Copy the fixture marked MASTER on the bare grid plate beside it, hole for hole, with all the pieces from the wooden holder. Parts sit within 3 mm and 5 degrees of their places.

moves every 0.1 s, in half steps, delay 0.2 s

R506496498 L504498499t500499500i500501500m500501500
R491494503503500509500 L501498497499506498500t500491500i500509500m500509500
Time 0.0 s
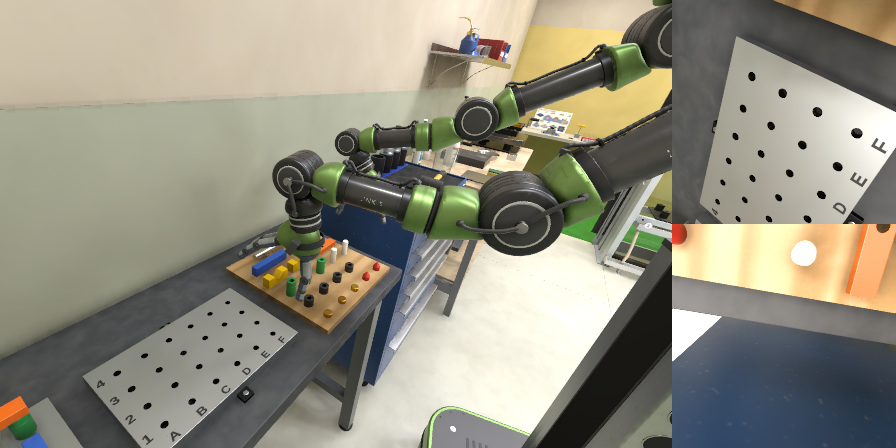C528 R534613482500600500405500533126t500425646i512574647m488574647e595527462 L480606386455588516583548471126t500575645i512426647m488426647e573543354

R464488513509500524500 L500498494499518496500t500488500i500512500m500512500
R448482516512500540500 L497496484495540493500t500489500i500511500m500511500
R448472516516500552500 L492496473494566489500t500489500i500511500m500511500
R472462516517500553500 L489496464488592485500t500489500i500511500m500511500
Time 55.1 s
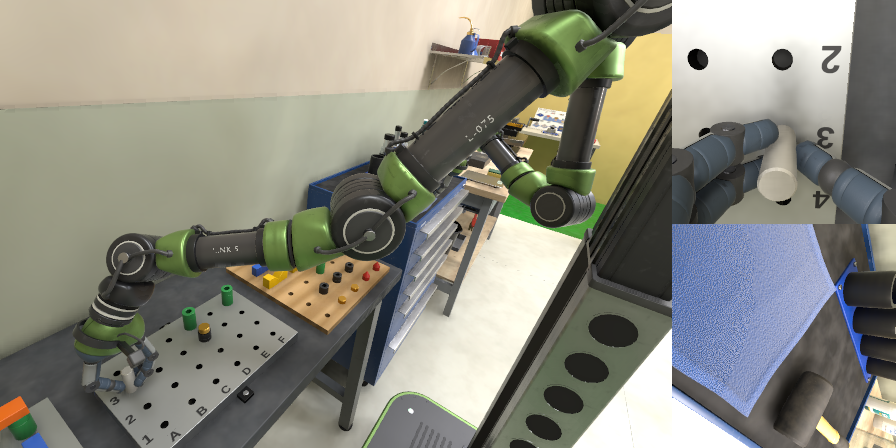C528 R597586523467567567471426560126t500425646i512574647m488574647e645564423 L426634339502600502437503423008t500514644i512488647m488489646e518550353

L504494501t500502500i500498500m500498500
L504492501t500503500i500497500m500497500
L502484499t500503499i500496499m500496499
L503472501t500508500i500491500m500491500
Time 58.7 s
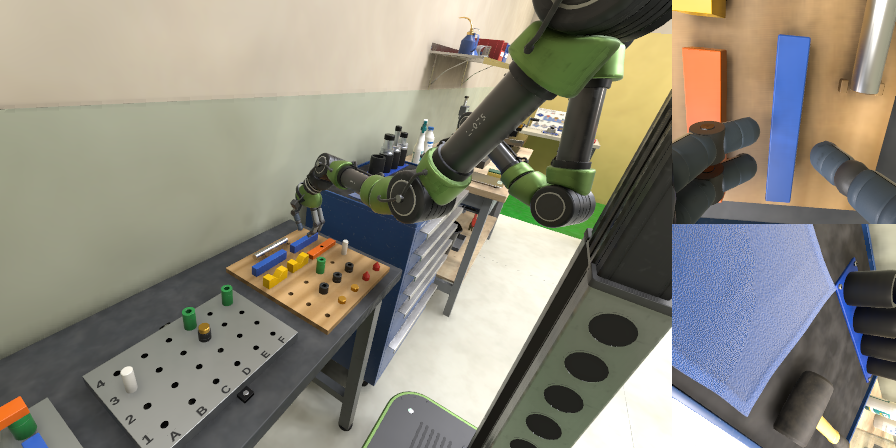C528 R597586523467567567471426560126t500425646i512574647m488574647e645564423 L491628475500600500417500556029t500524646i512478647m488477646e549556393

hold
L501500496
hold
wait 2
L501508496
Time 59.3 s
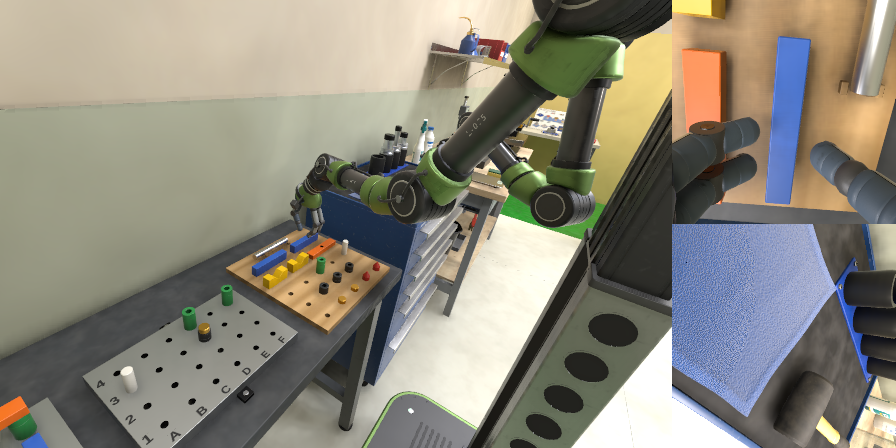C528 R597586524467567567471426560126t500425646i512574647m488574647e645565423 L491628475500600500417500556029t500524646i512478647m488477646e549556392

L501520496
L499532496
L499538496
L501536497
L501530497
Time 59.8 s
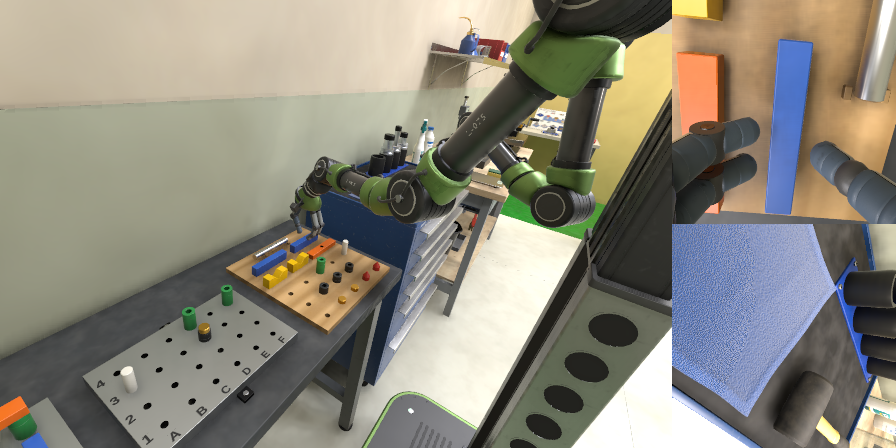C528 R597586524467567567471426560126t500425646i512574647m488574647e645565423 L491631475500600500417500556029t500524646i512478647m488477646e549556393

L501518497
hold
hold
hold
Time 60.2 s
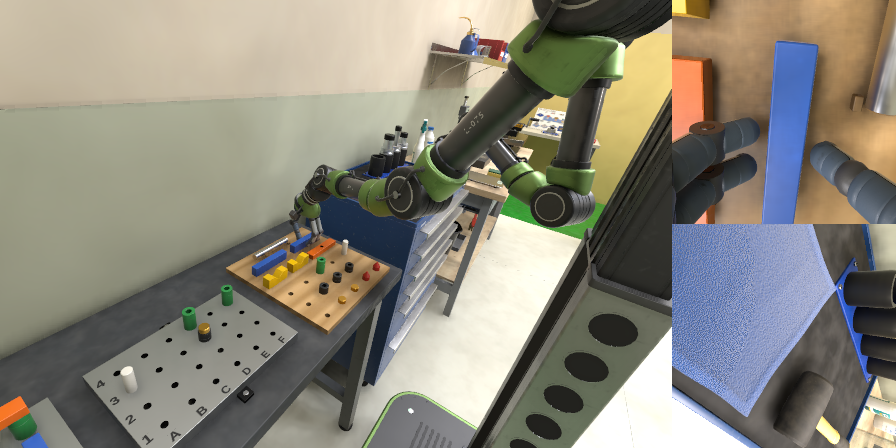C528 R597586524467567567471426560126t500425646i512574647m488574647e645565423 L491636475500600500417500556029t500524646i512478647m488477646e548555394

Lt500495500i500505500m500504501
Lt500494500m500504500
Lt500494500i500506500m500505500
Lt500494500i500506500m500506500
Lt500499500i500506500m500505500
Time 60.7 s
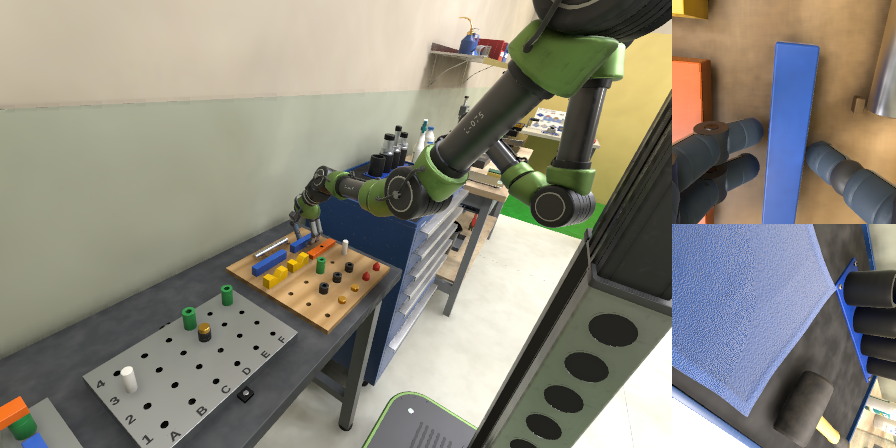C528 R597586524467567567471426560126t500425646i512574647m488574647e645564423 L491637475500600500417500556023t500520646i512481647m488480647e548555394

Li500501500m500505500
Lt500494498i500504498m500503499
Lt500487495i500507496m500506497
Lt500482493i500511496m500510496
Lt500483493i500513496m500511496
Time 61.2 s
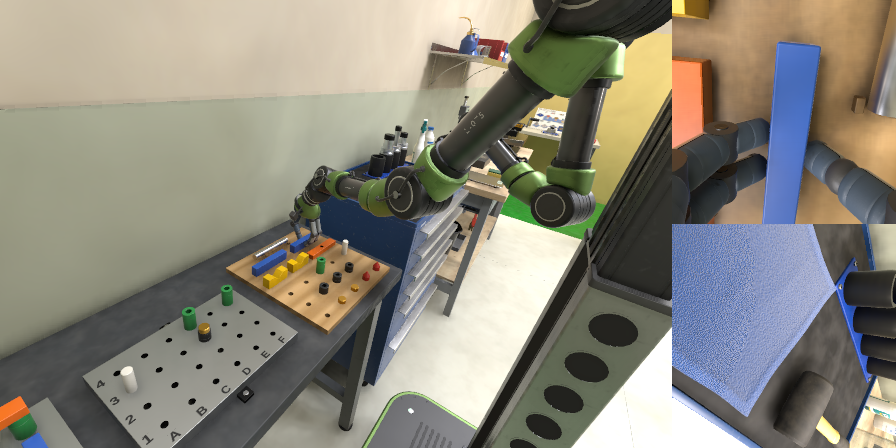C528 R597586524467567567471426560126t500425646i512574647m488574647e645564423 L491637475500600500417500556017t500518646i512484647m488484647e548555394

Li500513495m500512495
hold
hold
L501486497
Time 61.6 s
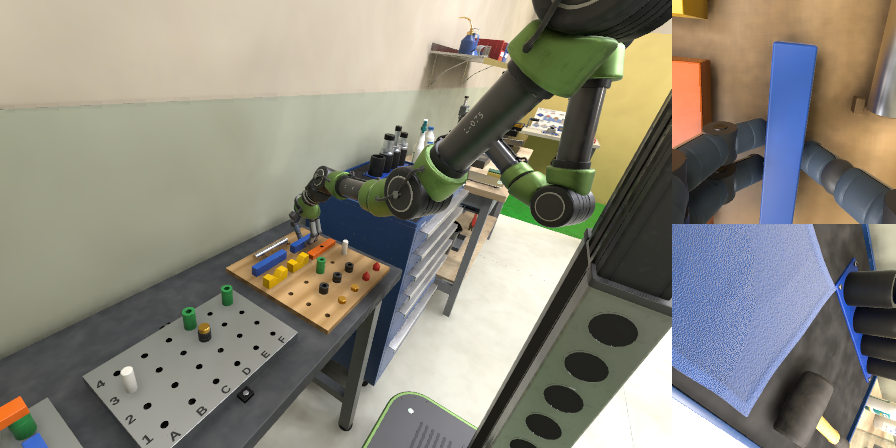C528 R597586524467567567471426560126t500425646i512574647m488574647e645565423 L491637475500600500417500556015t500516645i512484647m488484647e548555394

L501472497
L502448499
L501428497
L497414492500490500500
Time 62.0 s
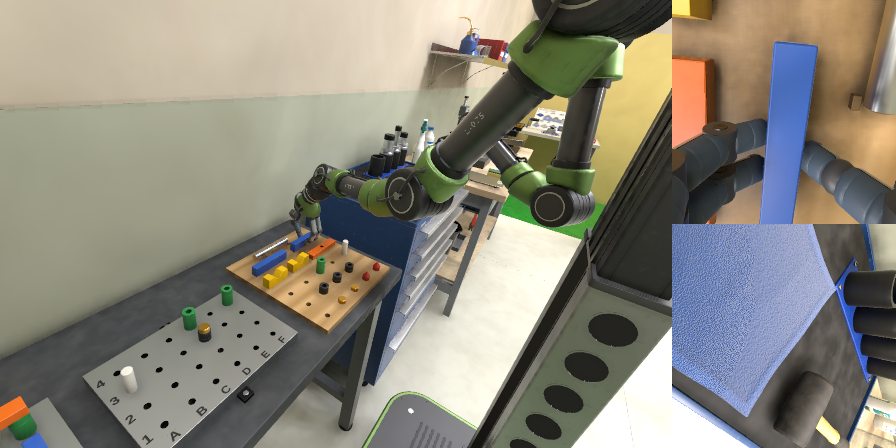C528 R597586524467567567471426560126t500425646i512574647m488574647e645565423 L491634475500600500417500556015t500516645i512484647m488484647e548555394

L491412482500478500500
L482430466500454500500
L476454451500430500500
L466476436500406500500
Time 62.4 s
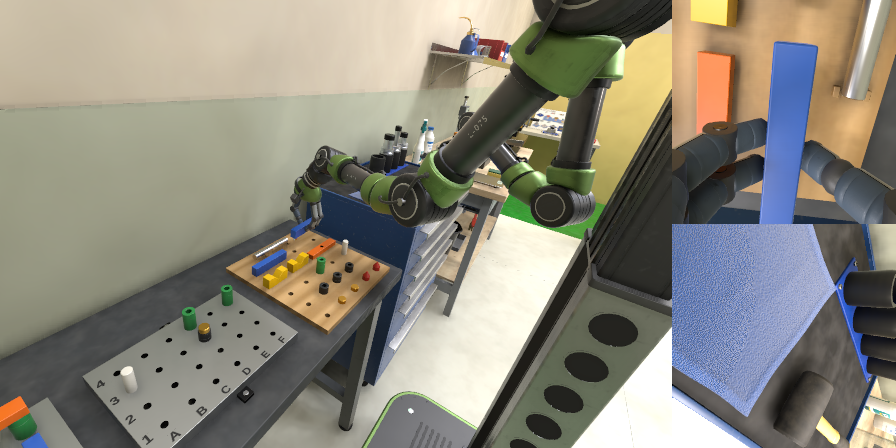C528 R597586524467567567471426560126t500425646i512574647m488574647e645564423 L490621473500600500413500549015t500516645i512484647m488484647e550557391

L459488427500390500500
L455494421500382500500
L454498419500380500500
L454498419497378499500
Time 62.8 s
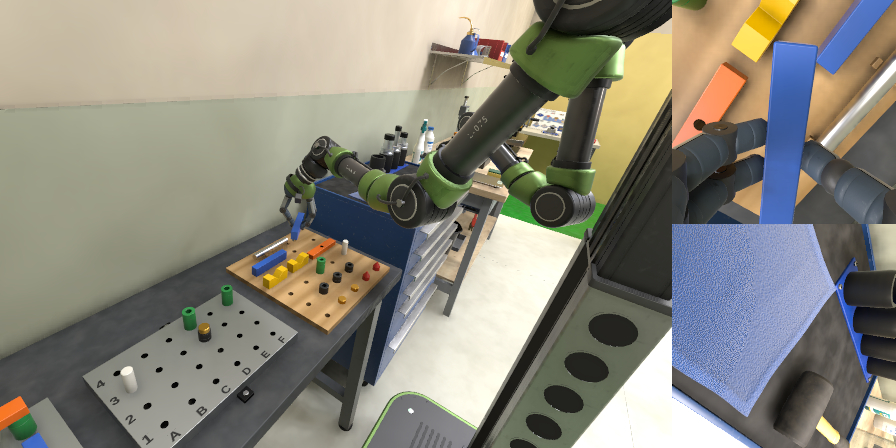C528 R597586524467567567471426560126t500425646i512574647m488574647e645565423 L484616463500600501400500497014t500516645i512484647m488484647e549557390

L454498419497378499500
L454498419497378499500
L456498418500378500500
L456496418500378500500
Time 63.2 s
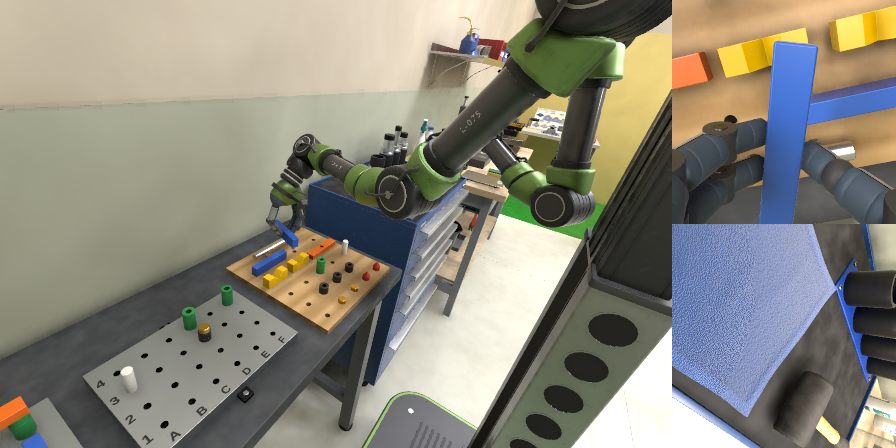C528 R597586524467567567471426560126t500425646i512574647m488574647e645564423 L475617448501600501433501425015t500516645i512484647m488484647e541553393

L454498419500380500500
L438500429508384504500
L425504438514388510500
L417506440519386512500
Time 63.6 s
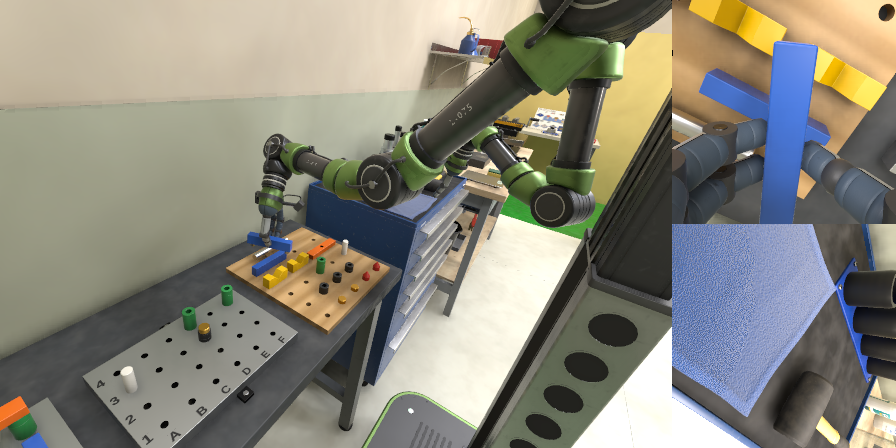C528 R597586523467567567471426560126t500425646i512574647m488574647e645564423 L468617436499600502490502401014t500516645i512484647m488484647e534550393

L419506440521382512500
L426504431520378508500
L438502422516374503500
L450498414513372495500
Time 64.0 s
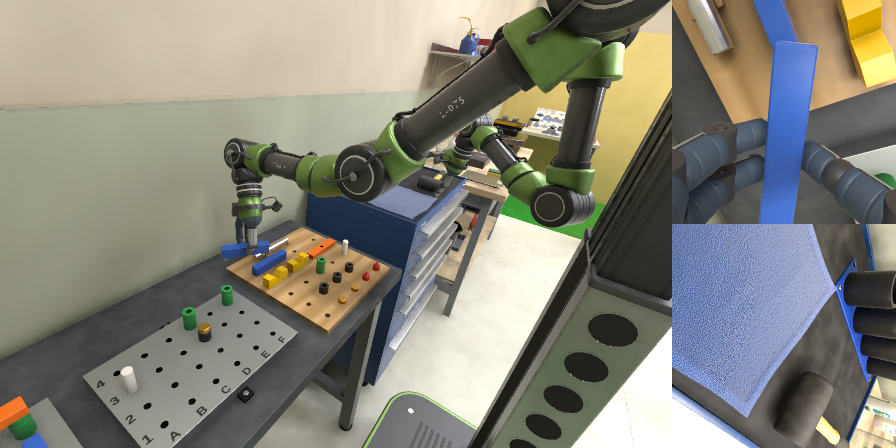C528 R597586523467567567471426560126t500425646i512574647m488574647e645564423 L454618426488599509555514418014t500516645i512484647m488484646e523545389

L461496410512372492500
L473492406508374487500
L485490404504376482500
L497486401502380476500
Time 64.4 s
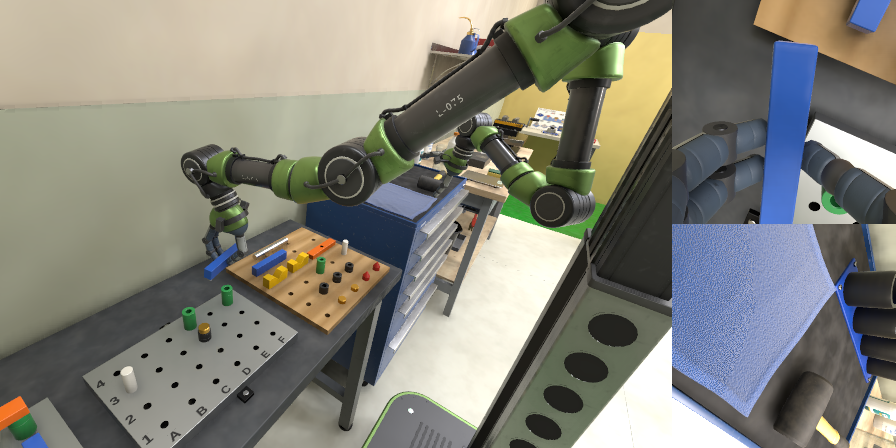C528 R597586523467567567471426560126t500425646i512574647m488574647e645564423 L445619412484599506596517479014t500516645i512484647m488484646e515543380

L503486401501384474500
L492490407502386482500
L476492415501384491500
L465496419501382496500
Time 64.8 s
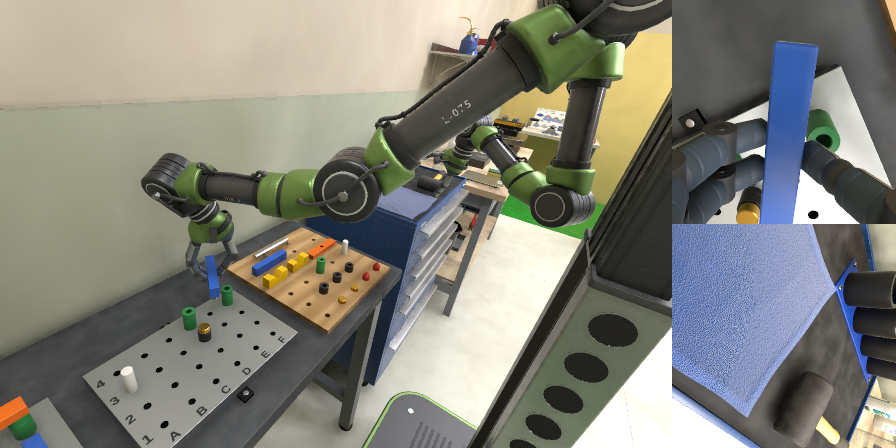C528 R597586523467567567471426560126t500425646i512574647m488574647e645564423 L443617395496600500588504548014t500516645i512484647m488484646e513545369

L459496421500380500500
L459498421500380500500
L459496421501380502500
L459496421501380502500
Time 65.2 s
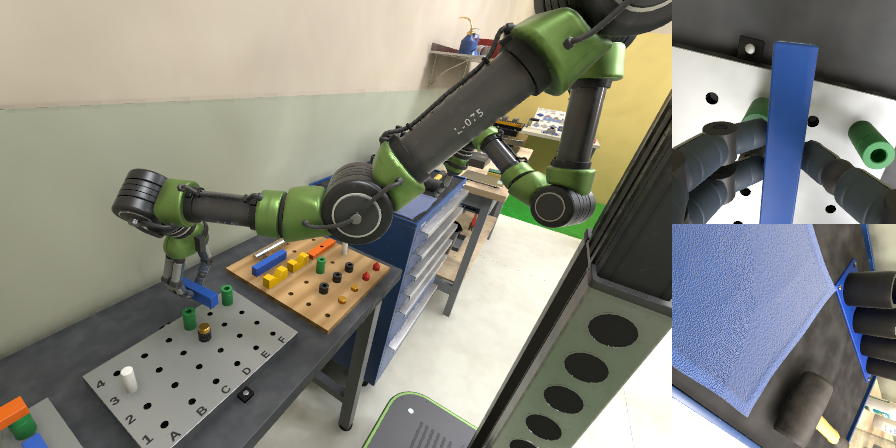C528 R597586523467567567471426560126t500425646i512574647m488574647e645564423 L437617381500600498536502593014t500516645i512484647m488484646e516548359

L459498421499380503500t500486494
L460508423498382501500
L461518427498388501500
L467534437499404503500
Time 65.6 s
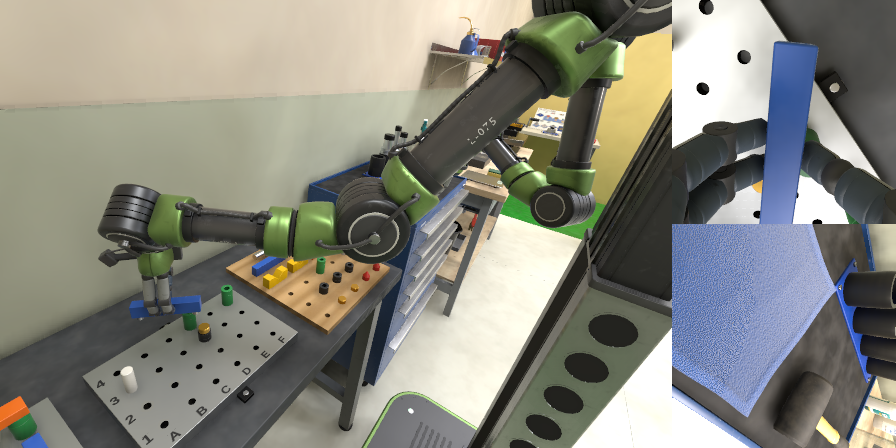C528 R597586523467567567471426560126t500425646i512574647m488574647e645564423 L429617367501600499465502594015t500516645i512484647m488484646e520552353

L474546452499424503500
L485544469499452503500
L492532484498474501500
L500516494
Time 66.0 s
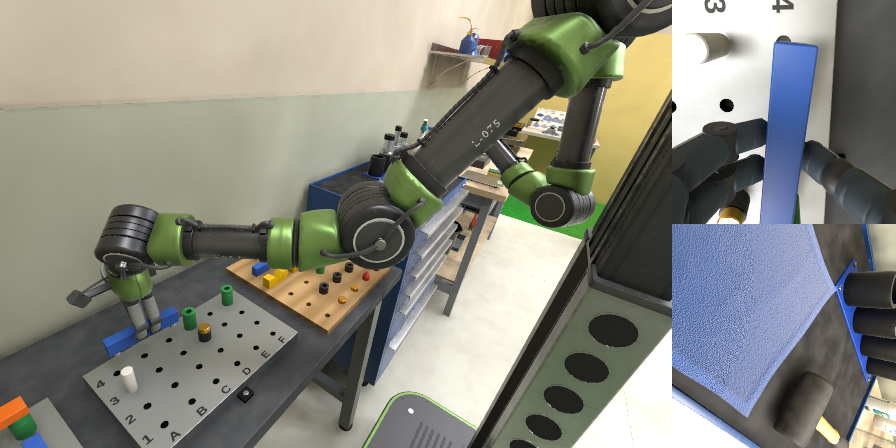C528 R597586523467567567471426560126t500425646i512574647m488574647e645565423 L423623357502600500421502562015t500516645i512484647m488484646e521552351

hold
hold
hold
hold
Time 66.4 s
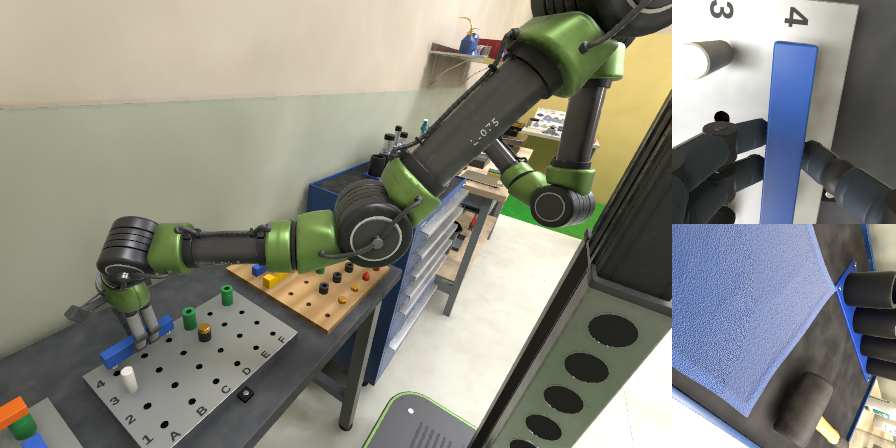C528 R597586523467567567471426560126t500425646i512574647m488574647e645565423 L423627356502600500417502556015t500516645i512484647m488484646e520552351

hold
L503496501
L503496503
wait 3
L504502501
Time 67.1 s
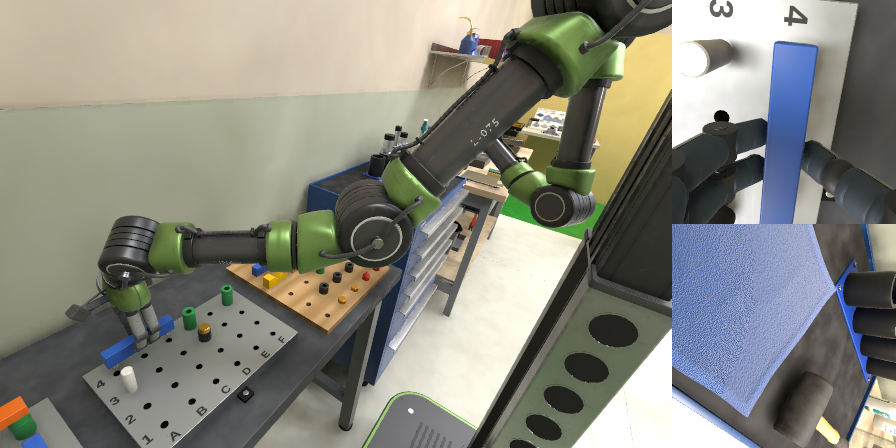C528 R597586523467567567471426560126t500425646i512574647m488574647e645564423 L423627356502600499417502556015t500516645i512484647m488484646e521552351

L504510501499498503500
L504516501
L504518501
L503516501
L502516499
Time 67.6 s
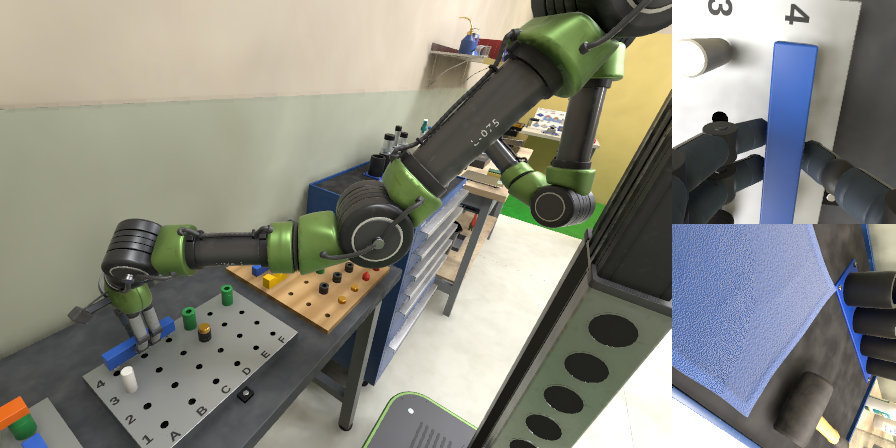C528 R597586523467567567471426560126t500425646i512574647m488574647e645565423 L423628356501600499417502555015t500516645i512484647m488484646e521552351

L502514499
L504514499
L502512499
L503510501
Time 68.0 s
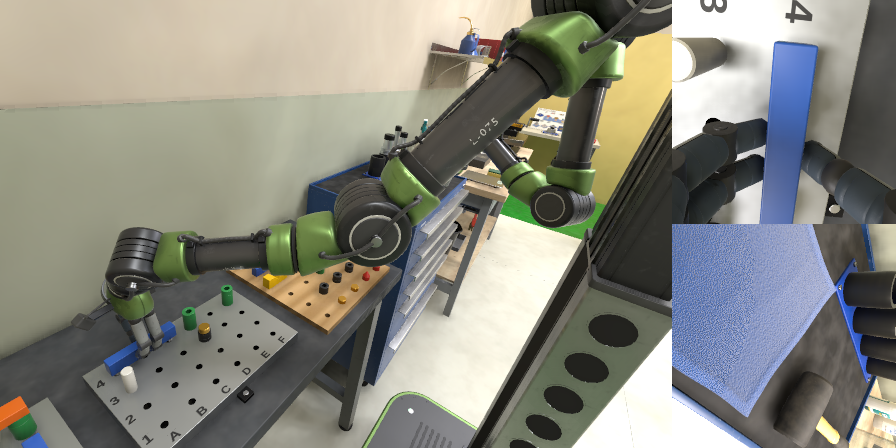C528 R597586523467567567471426560126t500425646i512574647m488574647e645565423 L423632356501600499417502555015t500516645i512484647m488484646e520552351

L503506501
hold
hold
hold
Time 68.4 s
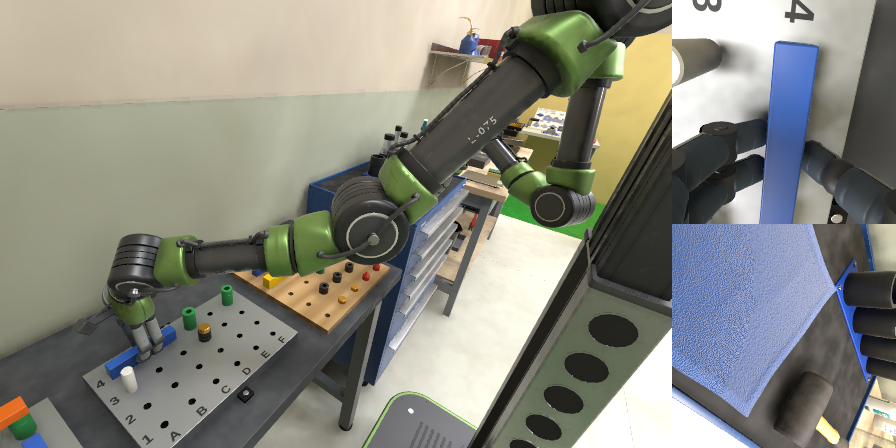C528 R597586523467567567471426560126t500425646i512574647m488574647e645564423 L423634356501600499417502555015t500516645i512484647m488484646e519551351

Lt500493498i500507498m500507498
Lt500499500i500501500m500501500
L502494499t500501500i500498500m500498500
L502492499t500502500i500497500m500497500
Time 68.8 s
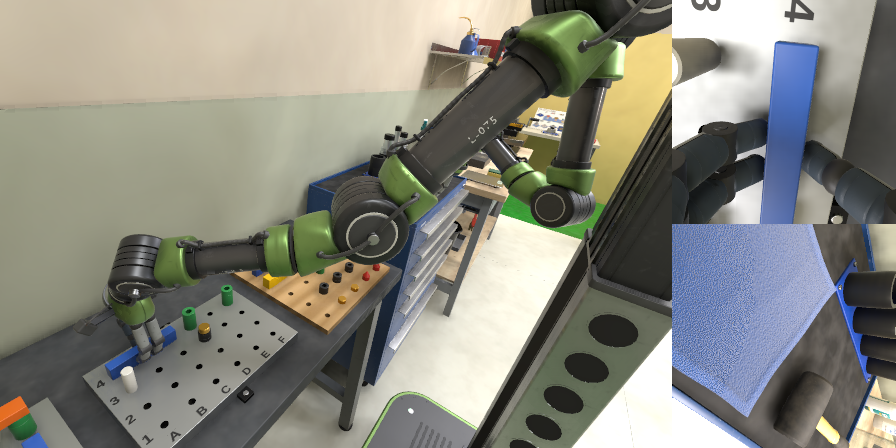C528 R597586523467567567471426560126t500425646i512574647m488574647e645564423 L423634356501600499417502555016t500517646i512484647m488484647e519551351

L504484499t500503499i500496499m500496499
L504472501500502500500t500507500i500494500m500494500
L508450506500510500500t500506500
L513428512500520500500
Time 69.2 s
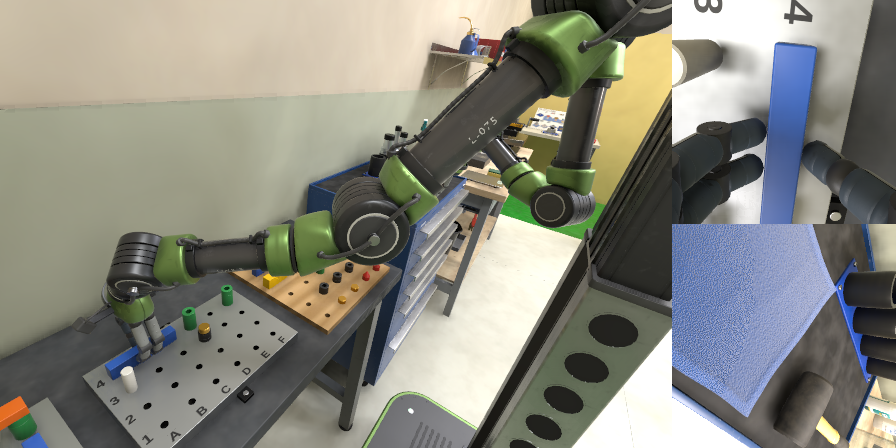C528 R597586523467567567471426560126t500425646i512574647m488574647e645565423 L423632356501600499417502555024t500521645i512480647m488479646e520551351

L523422522500542500500i500498500
L535432532499562498500
L543452544499584498500
L550474552499598498500
